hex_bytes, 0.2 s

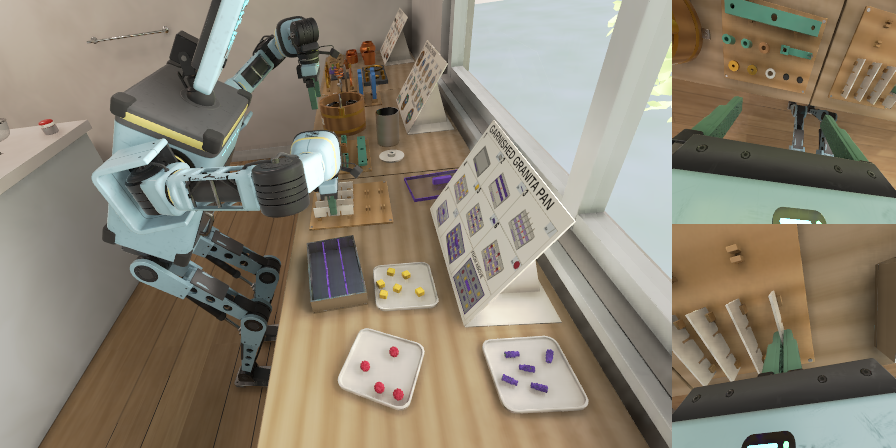R -88 617 882, 0 100 1, -2 1 -100, 2. L -121 402 1239, 1 100 0, -4 0 -100, 110. Base. Camera 659, -8 60 79, 99 13 0

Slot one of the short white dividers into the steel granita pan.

7FF7FE6C1800800800F8D800800800800800800000800800800
